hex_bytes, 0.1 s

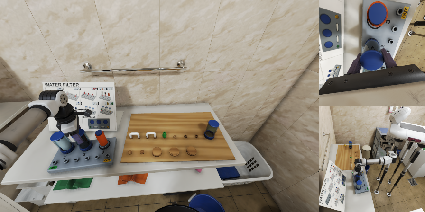R -383 486 366, 1 100 1, 47 1 -88, 55. Base. Head 20 39. Camera 1426, 0 63 78, 100 0 0

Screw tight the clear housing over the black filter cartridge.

8008008007F9806A7B97A800800800800800
